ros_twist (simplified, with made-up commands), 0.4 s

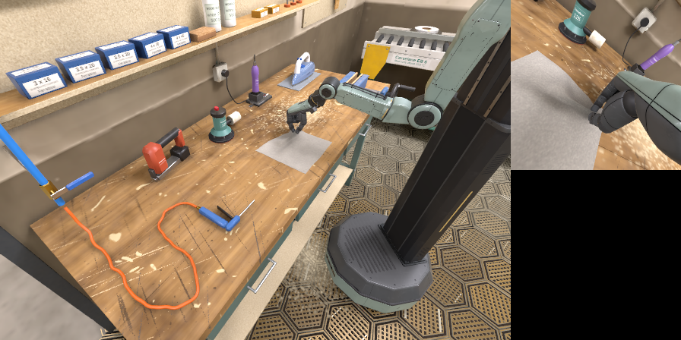R 484 -302 930, 0 1 -100, 68 -73 -1, 0, tips 20 46 146, 22 66 148, 8 54 76, -13 52 68. Camera 812 664 1593, -10 -73 -67, -99 16 -3

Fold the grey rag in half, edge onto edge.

twist: {linear: {x: -0.015, y: 0.044, z: 0.051}, angular: {x: 0.06, y: 0.07, z: 0.00}}
gripper: {position: 0.000}
thumb: {thumb_x: 0.000, thumb_y: 0.003, thumb_z: 0.000}
index: {index_x: 0.002, index_y: -0.002, index_z: 0.000}
middle: {middle_x: 0.000, middle_y: 0.000, middle_z: 0.000}
ring: {ring_x: 0.000, ring_y: 0.000, ring_z: 0.000}
